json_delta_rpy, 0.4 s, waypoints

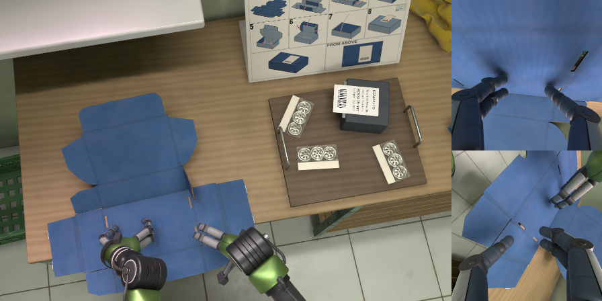R 429 19 62, 42 54 -73, 41 61 68, 41, tips 0 -30 146, 12 29 147, -12 29 147. L 491 213 23, 56 -10 -82, 7 99 -7, 60, tips 0 38 146, 12 -39 146, -12 -38 147. Base. Camera 280 0 1354, 27 -4 -96, -17 -98 0

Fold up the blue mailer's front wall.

{"right": {"position": {"x": -82.2, "y": 52.8, "z": -12.1}, "rotation": {"roll": 7.6, "pitch": -3.4, "yaw": -19.6}, "thumb": {"thumb_x": 0.0, "thumb_y": -0.1, "thumb_z": 0.0}, "index": {"index_x": 0.0, "index_y": -0.5, "index_z": -0.1}, "middle": {"middle_x": 0.0, "middle_y": 0.2, "middle_z": -0.1}}, "left": {"position": {"x": 2.7, "y": -1.5, "z": -11.0}, "rotation": {"roll": 3.2, "pitch": 15.4, "yaw": -0.5}, "grip": 0.51, "thumb": {"thumb_x": 0.0, "thumb_y": 1.9, "thumb_z": 0.7}, "index": {"index_x": 0.0, "index_y": -5.7, "index_z": 1.2}, "middle": {"middle_x": 0.0, "middle_y": -0.2, "middle_z": -0.5}}, "base": {"forward": -0.1, "left": 0.1, "turn_left": 0.0}}
